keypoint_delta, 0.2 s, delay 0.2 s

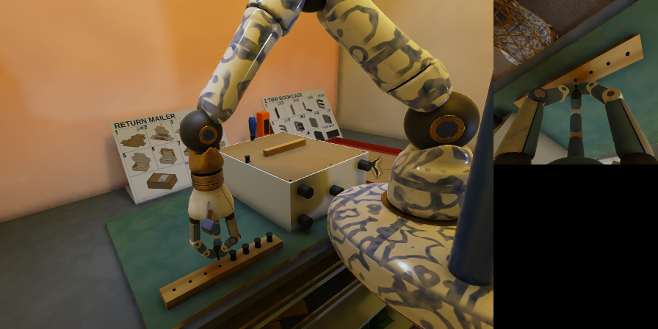R -87 360 466, 0 100 0, -90 0 43, 6, tips 0 -10 145, 10 6 145, -10 6 145. Base. Camera 434, -3 35 93, 100 7 0

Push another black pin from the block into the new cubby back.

R518422556505501497497501501t500519489i476486482m523487483 B500500500
